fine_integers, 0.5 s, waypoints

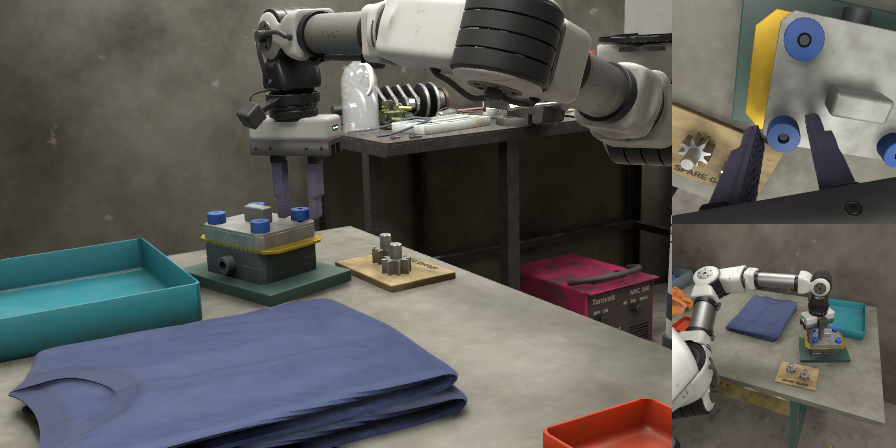R 684 -64 101, 1 -1 -100, 90 -44 1, 34. Base. Camera 696 1056 328, -5 -97 -22, -100 6 -6
68409,-6369,10123,26546,16634,15,3436,0,0,0

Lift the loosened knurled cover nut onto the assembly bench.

68382,-6399,10117,31340,223,143,3436,-9,15,0
